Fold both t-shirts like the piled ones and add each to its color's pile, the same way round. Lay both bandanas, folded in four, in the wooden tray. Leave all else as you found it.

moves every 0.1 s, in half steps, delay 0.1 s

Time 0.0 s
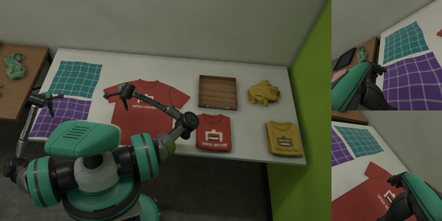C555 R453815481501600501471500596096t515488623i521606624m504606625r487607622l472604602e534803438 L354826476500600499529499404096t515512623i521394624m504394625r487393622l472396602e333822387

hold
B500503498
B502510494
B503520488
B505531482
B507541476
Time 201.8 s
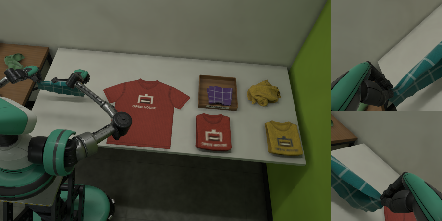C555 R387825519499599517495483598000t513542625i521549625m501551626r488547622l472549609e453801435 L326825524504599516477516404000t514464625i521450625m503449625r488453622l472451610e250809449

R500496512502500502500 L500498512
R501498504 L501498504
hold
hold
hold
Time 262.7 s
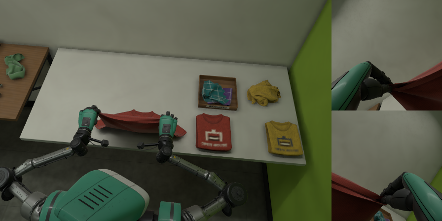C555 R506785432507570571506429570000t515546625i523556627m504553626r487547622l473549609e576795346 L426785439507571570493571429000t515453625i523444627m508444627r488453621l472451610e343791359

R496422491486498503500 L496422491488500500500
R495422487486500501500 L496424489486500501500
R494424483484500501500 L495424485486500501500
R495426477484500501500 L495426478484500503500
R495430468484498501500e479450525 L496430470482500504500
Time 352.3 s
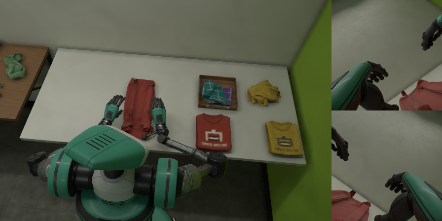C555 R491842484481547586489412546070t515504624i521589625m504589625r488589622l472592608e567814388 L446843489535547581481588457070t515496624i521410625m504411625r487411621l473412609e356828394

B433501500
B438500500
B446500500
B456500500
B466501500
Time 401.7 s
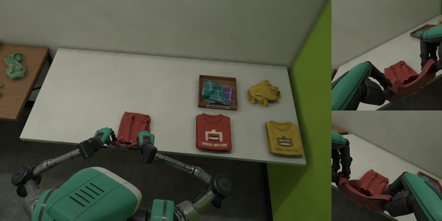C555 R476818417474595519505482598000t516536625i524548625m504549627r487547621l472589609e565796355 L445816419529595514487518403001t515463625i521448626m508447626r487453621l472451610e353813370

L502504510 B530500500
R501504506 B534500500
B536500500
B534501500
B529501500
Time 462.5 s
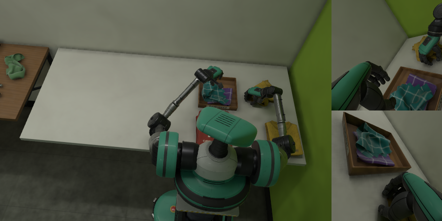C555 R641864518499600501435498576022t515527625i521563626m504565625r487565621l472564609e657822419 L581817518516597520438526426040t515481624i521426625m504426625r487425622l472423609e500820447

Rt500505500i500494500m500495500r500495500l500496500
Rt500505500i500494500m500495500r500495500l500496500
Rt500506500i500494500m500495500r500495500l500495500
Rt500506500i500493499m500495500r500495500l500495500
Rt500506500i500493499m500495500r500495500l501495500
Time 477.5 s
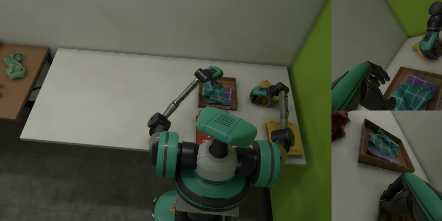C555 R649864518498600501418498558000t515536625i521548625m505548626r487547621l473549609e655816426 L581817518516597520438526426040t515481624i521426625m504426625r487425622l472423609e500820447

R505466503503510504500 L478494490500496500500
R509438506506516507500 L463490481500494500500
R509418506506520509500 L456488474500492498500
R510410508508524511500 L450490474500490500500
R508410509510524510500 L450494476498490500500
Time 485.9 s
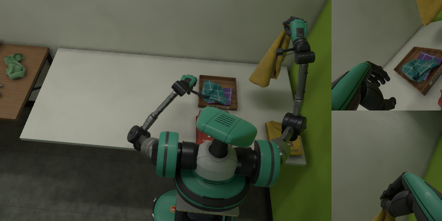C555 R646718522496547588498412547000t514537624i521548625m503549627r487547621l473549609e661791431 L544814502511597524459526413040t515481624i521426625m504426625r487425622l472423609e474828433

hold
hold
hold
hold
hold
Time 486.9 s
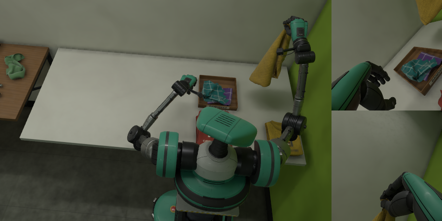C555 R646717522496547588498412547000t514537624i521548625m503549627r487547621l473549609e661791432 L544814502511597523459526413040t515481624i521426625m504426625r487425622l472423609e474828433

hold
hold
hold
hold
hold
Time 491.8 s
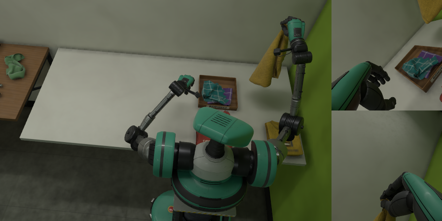C555 R642718522496547588498412547000t514537624i521548625m503549627r487547621l473549609e657791431 L539814501511597523458526413040t515481624i521426625m504426625r487425622l472423609e470828432

B492532499
R498498498 B491537499
B491541500
L496500501 B490545499
B488549499
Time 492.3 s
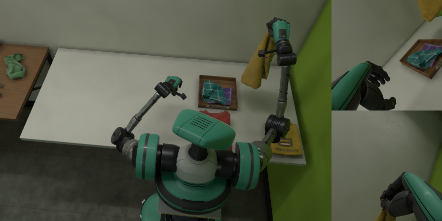C555 R623717519496547588498412547000t514537624i521548625m503549627r487547621l473549609e640791428 L521814499511597523458526413040t515481624i521426625m504426625r487425622l472423609e453828430

B487553499
B487556499
B487559499
B486561499
B485562499
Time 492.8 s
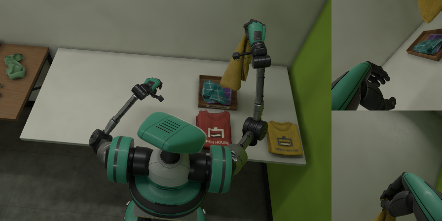C555 R595717514497547588499411547000t514537624i521548625m503549627r487547621l473549609e613791424 L493814495511597523458526413040t515481624i521426625m504426625r487425622l472423609e426828427

B485563499
B485564499
B485564499
B485563499
B486562499
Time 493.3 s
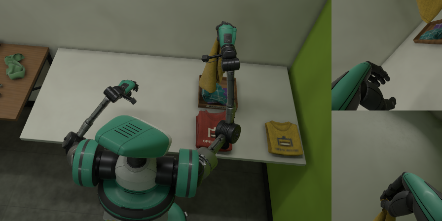C555 R563717510497547588499412547000t514537624i521548625m503549627r487547621l473549609e580791420 L461814491512597523458526413040t515481624i521426625m504426625r487425622l472423609e393828423

B486561499
B486559499
B487556499
B488553499
B488550499
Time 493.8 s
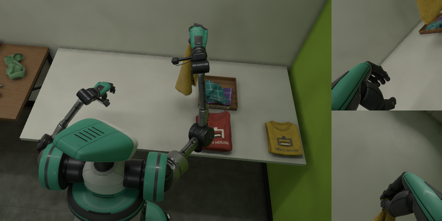C555 R533717505497547588499411546000t514537624i521548625m503549627r487547621l473549609e549791415 L430814487512596523457526413040t515481624i521426625m504426625r487425622l472423609e362828419

B489547499
B490542499
B491538500
B492533500
B494528500
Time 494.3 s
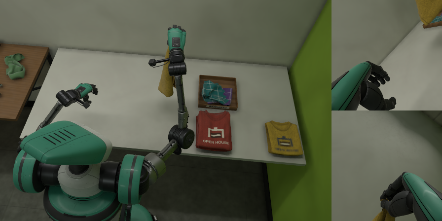C555 R510717503498547588499412547000t514537624i521548625m503549627r487547621l473549609e526791412 L408814484512597523457526413040t515481624i521426625m504426625r487425622l472423609e339828416

B495523499
B496518500
B497512500
R504498499500498500500 B498506500
R506500499
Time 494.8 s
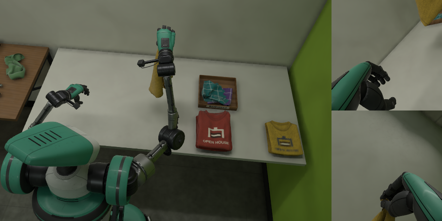C555 R501717501498547588499412547000t514537624i521548625m503549627r487547621l473549609e515791411 L398814483512597523457526414040t515481624i521426625m504426625r487425622l472423609e328828415

hold
hold
hold
hold
hold
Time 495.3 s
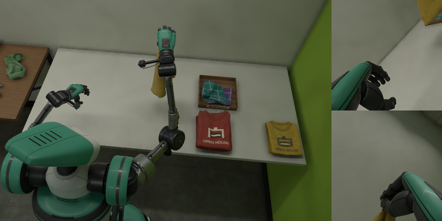C555 R501717501497547588499412547000t514537624i521548625m503549627r487547621l473549609e514791410 L399814483512597523457526414040t515481624i521426625m504426625r487425622l472423609e327828415

hold
hold
hold
hold
hold
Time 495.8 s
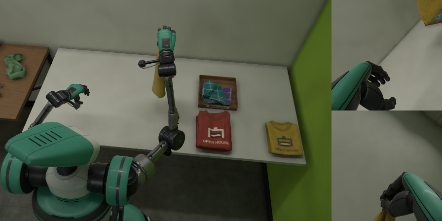C555 R501717501497547588499412547000t514537624i521548625m503549627r487547621l473549609e514791410 L399814483512597523457526414040t515481624i521426625m504426625r487425622l472423609e328828415

hold
hold
hold
hold
hold
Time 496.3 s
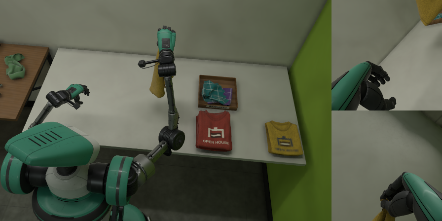C555 R501717501497547588499412547000t514537624i521548625m503549627r487547621l473549609e514791411 L399814483512597523457526414040t515481624i521426625m504426625r487425622l472423609e328828415

R489502498 L495498495505502497500t500502500i500498500m500498500r500498500l500498500
R479508496500498500500 L492498489511504494500t500508500i500492500m500492500r500492500l500493500
R462514494498496500500 L486498482518508490500t500513500i500487500m500487500r500487500l500487500
R453516491498494500500 L483498477524510489500t500513500i500488500m500488500r500488500l501491500
R447518491498494500500 L480498473526510486500t500508500l501496500
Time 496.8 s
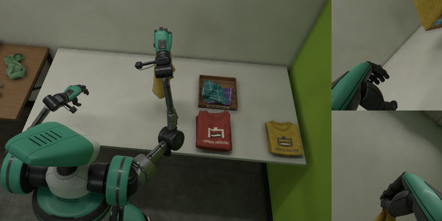C555 R496719500495547588498412547000t514537624i521548625m503549627r487547621l473549609e514792411 L397814481518593531455536418060t515490624i521415626m504415625r487415622l472412609e324830410

R447518493498494498500 L481498475525510484500l500498499
R447520493498494498500 L481500475525510484500
R449518492498494500500 L481500475525510484500
R449518492498494500500 L481500475525510484500
R447518493498494500500 L481500477525510483500
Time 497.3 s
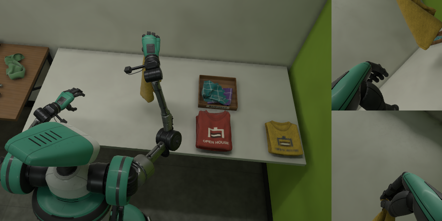C555 R483724498491548587495413548000t514538624i521548625m503549627r487547621l473549609e511796412 L393813475533581549455559433070t515496624i521411626m504411625r487411622l473409608e313835391

R447520493498494500500 L481500477523510483500
R449518492498494498500 L481500477523510483500
R454516493500494498500 L481500479521510483500
R460516494 L484500483519508486500
R469512496498496500500 L489500488514506489500
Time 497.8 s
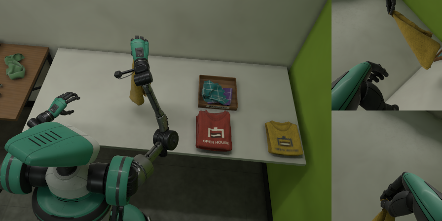C555 R470729497487549586492413549000t514538624i521548625m503549627r487547621l473549609e508799413 L389812470548563560460577451070t515496624i521411626m504411625r487411622l473409608e306833371

R479508498 L492500491509504492500
R489502498 L495500495505502495500
L500500498
R500498498
hold
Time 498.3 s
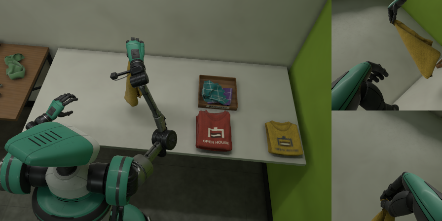C555 R466731496486550585492414550000t514538624i521548625m503549627r487547621l473549609e506800414 L387812469553557563463582457070t515496624i521411626m504411625r487411622l473409608e302829366

hold
hold
hold
hold
hold
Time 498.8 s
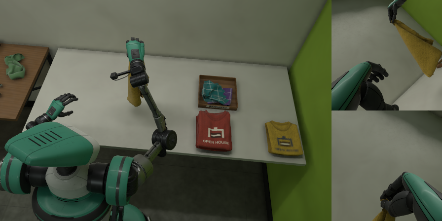C555 R466731496485550585492414550000t514538624i521548625m503549627r487547621l473549609e506800414 L387812469553557563463582456070t515496624i521411626m504411625r487411622l473409608e302829366

hold
hold
hold
hold
hold
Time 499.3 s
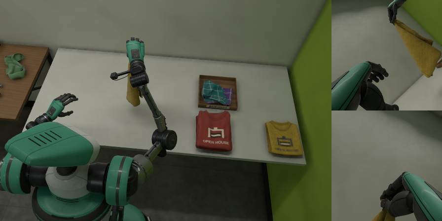C555 R466731496485550585492414550000t514538624i521548625m503549627r487547621l473549609e506800414 L387812469553557563463582456070t515496624i521411626m504411625r487411622l473409608e302829366

hold
hold
hold
hold
hold
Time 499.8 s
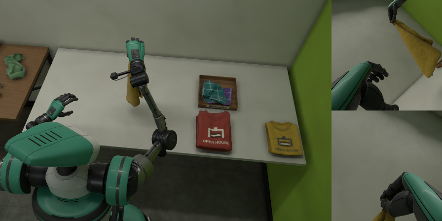C555 R466731496486550585492414550000t514538624i521548625m503549627r487547621l473549609e506800414 L387812469553557563463582456070t515496624i521411626m504411625r487411622l473409608e302829366

hold
hold
hold
hold
hold
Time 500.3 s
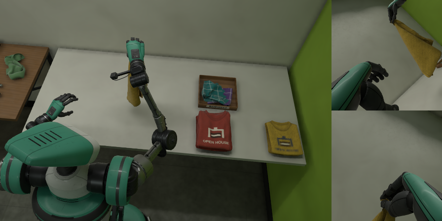C555 R466731496486550585492414550000t514538624i521548625m503549627r487547621l473549609e506800414 L387812469553557563463582456070t515496624i521411626m504411625r487411622l473409608e302829366

hold
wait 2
R500500498500494500500
R497500496500490500500
R497498495500484500500
R496498491498478500500
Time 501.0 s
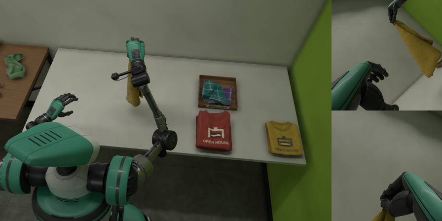C555 R466731496483550585490414549000t514538624i521548625m503549627r487547621l473549609e507801414 L387812469553557563463582456070t515496624i521411626m504411625r487411622l473409608e302829366

R496498491498476498500
R496500491498476498500
R496500491498476498500
R496500491498476500500
R494498491498476500500
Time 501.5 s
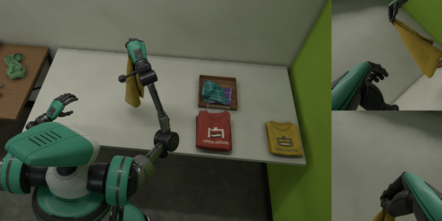C555 R464731494467552579480415548000t514538624i521548625m503549627r487547621l473549609e509800412 L387812469553557563463582456070t515496624i521411626m504411625r487411622l473409608e302829366

R494498493498474498500
R494498493498474498500
R494498491498476498500
R494500491500476498500
R494498491500476498500
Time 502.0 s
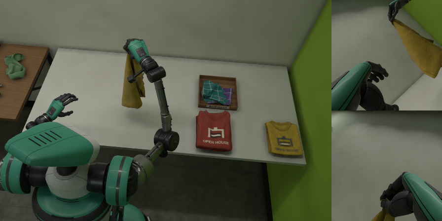C555 R462731492452555569469416545000t514538624i521548625m503549627r487547621l473549609e509799413 L387812469553557563463582456070t515496624i521411626m504411625r487411622l473409608e302829366

R494500493498476498500
R494500493498476498500
R494500493498476498500
R494498491500476498500
R494498491500476498500
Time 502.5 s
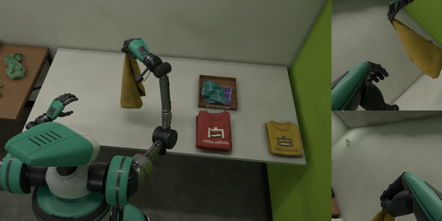C555 R460731489440556556459417539000t514538624i521548625m503549627r487547621l473549609e507797415 L387812469553557563463582456070t515496624i521411626m504411625r487411622l473409608e302829366

R492500493498476498500
R492500493498476498500
R492500493500476498500
R494498491500476498500
R494498493499476496500
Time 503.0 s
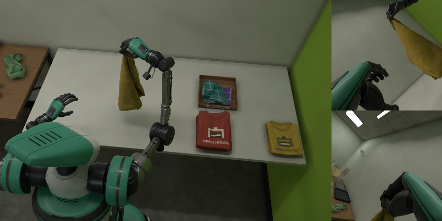C555 R458732487430558542450419530000t514538624i521548625m503549627r487547621l473549609e503793418 L387812469553557563463582456070t515496624i521411626m504411625r487411622l473409608e302829366

R492498493499476496500
R491500494499476496500
R492500491500476498500
R492500491500476498500
R492500493500476498500
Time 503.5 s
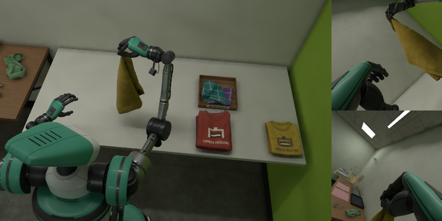C555 R456732485425560526443420519000t514538624i521548625m503549627r487547621l473549609e499787421 L387812469553557563463582456070t515496624i521411626m504411625r487411622l473409608e302829366

R492500493499476496500
R492500493499476496500
R491498494499476496500
R491498494499476496500
R490498492500476498500
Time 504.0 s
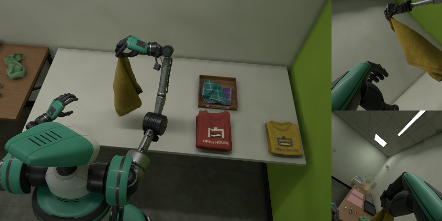C555 R454732483422562509438422508000t514538624i521548625m503549627r487547621l473549609e495779423 L387812469553557563463582456070t515496624i521411626m504411625r487411622l473409608e302829366

R492500493502478498500
R493500495502482498500
R495500495502486498500
R497500495500490498500
R497498496500494498500
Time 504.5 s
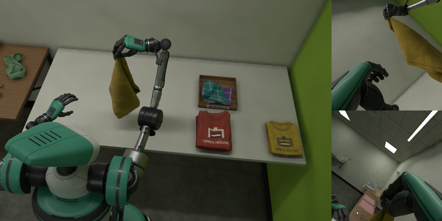C555 R452732481423564496436423496000t514538624i521548625m503549627r487547621l473549609e490770424 L387812469553557563463582456070t515496624i521411626m504411625r487411622l473409608e302829366

hold
R500498500
hold
hold
hold
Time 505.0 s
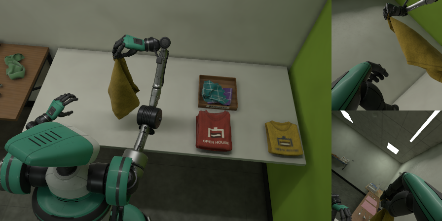C555 R452732481424564494436423495000t514538624i521548625m503549627r487547621l473549609e489768424 L387812469553557563463582456070t515496624i521411626m504411625r487411622l473409608e302829366

hold
hold
hold
hold
hold
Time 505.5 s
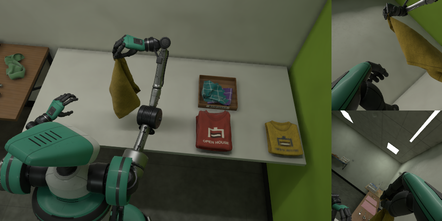C555 R452732481424564494436424495000t514538624i521548625m503549627r487547621l473549609e489768424 L387812469553557563463582456070t515496624i521411626m504411625r487411622l473409608e302829366

hold
hold
hold
hold
hold
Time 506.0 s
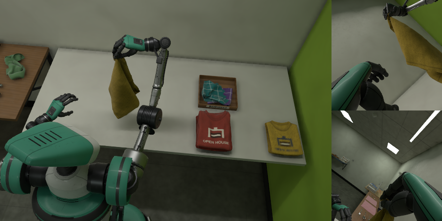C555 R452732481424564494436424495000t514538624i521548625m503549627r487547621l473549609e489768424 L387812469553557563463582456070t515496624i521411626m504411625r487411622l473409608e302829366

hold
hold
hold
hold
hold
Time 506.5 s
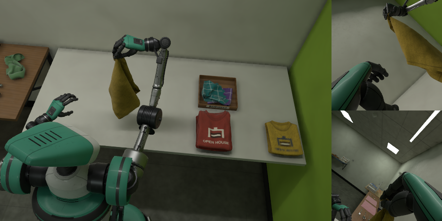C555 R452732481424564494436424495000t514538624i521548625m503549627r487547621l473549609e489768424 L387812469553557563463582456070t515496624i521411626m504411625r487411622l473409608e302829366

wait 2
R502500502500506500500
R504500501500512500500
R507500503500520500500
R509498502500524502500
R511498502500528502500
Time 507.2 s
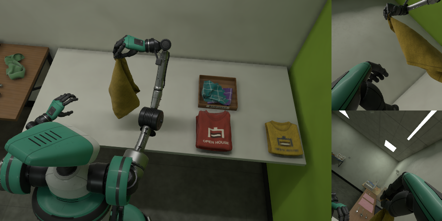C555 R453732481424565500435424500000t514538624i521548625m503549627r487547621l473549609e492773424 L387812469553557563463582456070t515496624i521411626m504411625r487411622l473409608e302829366

R509498502500528500500
R509498502500528500500e532536487
R509500504500528500500
R509500504498530500500
R507498503498528500500
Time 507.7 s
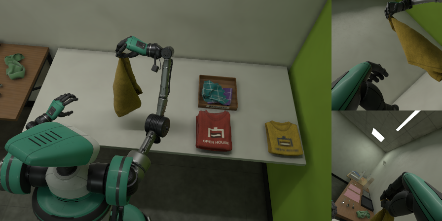C555 R455732483426564519437424515000t514538624i521548625m503549627r487547621l473549609e499783421 L387812469553557563463582456070t515496624i521411626m504411625r487411622l473409608e302830366

R507498503500528500500
R507500503500528500500
R507498503500530500500
R507498505500530500500
R507498505500528500500
